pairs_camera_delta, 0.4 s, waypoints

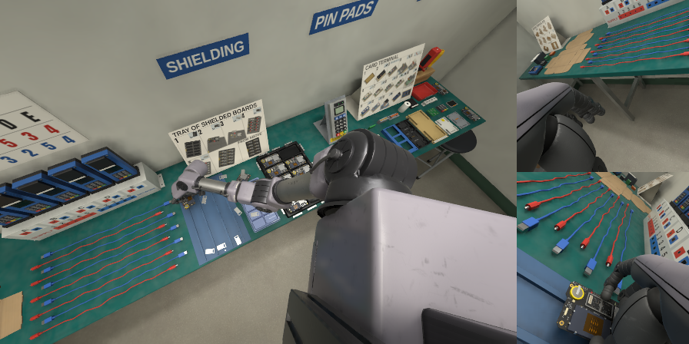R -342 124 894, -2 41 91, -92 34 -18, 26, tips 15 18 109, 23 75 110, 5 43 66, -12 41 58, -27 38 53. L -222 631 490, 0 41 91, 97 22 -10, 96, tips 15 12 123, 26 -105 124, 5 -106 125, -16 -106 122, -40 -102 103. Base. Head -76 66. Camera 900, 0 -41 -91

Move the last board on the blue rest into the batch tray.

R: position x=+35 y=-19 z=+2 rotation rx=-0.5 ry=+2.6 rz=+5.9 grip=-15 thumb thumb_x=+0 thumb_y=+5 thumb_z=-1 index index_x=+0 index_y=-4 index_z=-1 middle middle_x=+0 middle_y=+1 middle_z=-2 ring ring_x=+0 ring_y=+0 ring_z=+0 little little_x=+0 little_y=+0 little_z=+0 | base forward=+0 left=+0 turn_left=+0.0 | head pan=+0.8 tilt=+0.0
